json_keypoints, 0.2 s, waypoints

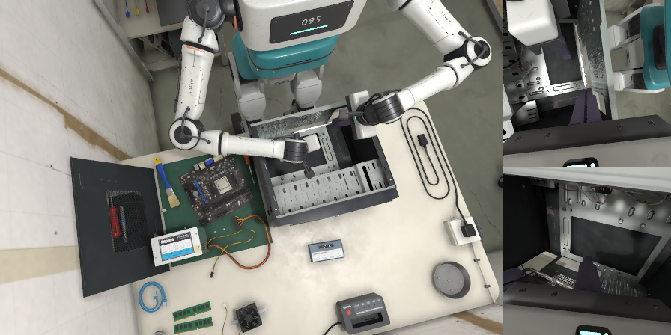R 343 -16 791, -28 31 -91, 0 -94 -33, 0. L 320 100 880, -29 -14 -95, -96 1 29, 2. Base. Camera 609 -260 1802, -22 5 -97, 25 97 -1
{"right": {"points": [377.2, -53.8, 899.7, 343.2, -6.8, 794.1, 343.2, -25.7, 787.6]}, "left": {"points": [354.4, 116.1, 993.8, 309.0, 99.8, 883.3, 330.5, 99.6, 876.8]}, "base": [0.0, 0.0, 0.000]}

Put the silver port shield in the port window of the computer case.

{"right": {"points": [367.2, -45.7, 871.6, 329.4, 1.2, 767.4, 329.5, -17.7, 760.8]}, "left": {"points": [357.0, 115.9, 945.1, 303.6, 99.2, 838.5, 322.5, 99.0, 831.0]}, "base": [0.0, -0.1, 0.000]}
